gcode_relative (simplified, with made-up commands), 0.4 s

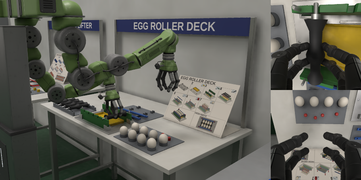R 555 -339 1111, 0 0 -100, 0 100 0, 30, tips 18 -23 146, 18 23 147, -18 23 147, -18 -23 147. L 449 -43 916, -1 -29 -96, 4 96 -29, 20, tips 19 17 146, 18 -19 146, -18 -18 146, -18 17 146. Base. Camera -535 -1260 1434, 67 71 -23, 73 -68 0

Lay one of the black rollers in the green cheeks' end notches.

T1 G91 G1 X0.0 Y0.0 Z0.0 A0.0 B0.0 C0.0 S31.0
T2 G91 G1 X-0.3 Y-0.1 Z-4.8 A0.1 B0.2 C0.0 S5.8
T2 M100 (thumb) -0.5 2.6 0.9
T2 M100 (index) 0.5 -3.3 2.4
T2 M100 (middle) 0.5 -3.5 2.0
T2 M100 (ring) 0.5 3.1 1.6
